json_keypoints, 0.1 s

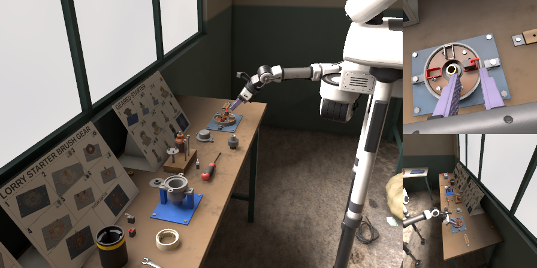R 714 -226 76, 64 6 -77, 9 -100 0, 28. Base. Camera 187 1330 793, 36 -81 -47, -92 -40 -3
{"arm": {"points": [637.2, -233.1, 168.4, 711.7, -202.4, 76.3, 716.1, -250.1, 76.4]}, "base": [0.0, 0.0, 0.000]}

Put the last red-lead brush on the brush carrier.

{"arm": {"points": [633.5, -233.8, 171.2, 708.0, -203.2, 79.3, 712.5, -250.4, 79.4]}}
